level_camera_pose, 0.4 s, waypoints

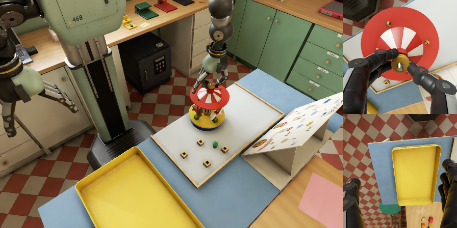R -337 415 355, 0 100 0, 78 0 62, 126, tips 0 -75 145, 23 74 147, 0 74 147, -23 74 147. L 154 583 658, 0 100 0, 99 0 12, 22, tips 0 20 145, 23 -11 146, 0 -19 147, -23 -77 145. Base. Camera 811, -1 76 65, 100 2 0
R416604339500600500578500562126t500500500i500500500m500500500r500500500 L539646414500600500599500512022t500500500i500500500m500500500r500500500 B500500500

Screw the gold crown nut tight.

L537646415500600500571500430007t500484494i500510495m500514495
